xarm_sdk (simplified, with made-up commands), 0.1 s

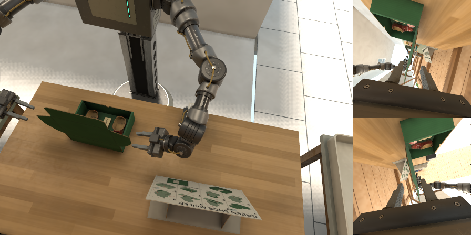R 623 -230 252, -1 94 -34, -100 1 3, 45. L 626 254 252, -2 -94 -35, 100 0 -4, 44. Base. Camera 953 451 1144, -46 -6 -88, -23 97 5
right.set_servo_cartesian([623.4, -229.7, 252.4, 174.5, 69.7, -95.4])
right.set_gripper_position(349)
left.set_servo_cartesian([626.0, 253.7, 251.6, -174.2, 69.7, 95.3])
left.set_gripper_position(337)
base.move(0.0, 0.0, 0.0)

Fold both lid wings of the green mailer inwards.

right.set_servo_cartesian([623.1, -221.9, 249.3, 174.5, 69.7, -95.4])
left.set_servo_cartesian([625.7, 246.7, 248.3, -174.7, 69.8, 94.8])
